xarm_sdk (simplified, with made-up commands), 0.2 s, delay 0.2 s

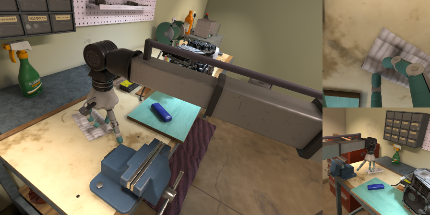R 743 -407 34, 0 0 -100, 57 -82 0, 83, tips 0 -107 133, 18 10 147, -18 11 147. Camera 680 56 456, -22 -79 -57, -97 14 18
arm.set_servo_cartesian([743.3, -407.3, 34.2, -179.9, 0.0, 34.6])
arm.set_gripper_position(495)
arm.move_thumb(0.0, -106.6, 132.7)
arm.move_index(18.1, 10.5, 147.0)
arm.move_middle(-17.8, 10.6, 146.8)

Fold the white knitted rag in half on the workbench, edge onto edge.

arm.set_servo_cartesian([743.0, -407.4, 20.8, -179.9, 0.0, 34.6])
arm.set_gripper_position(496)
arm.move_thumb(0.0, -107.1, 132.0)
arm.move_index(17.9, 10.3, 146.9)
arm.move_middle(-17.7, 10.7, 146.8)
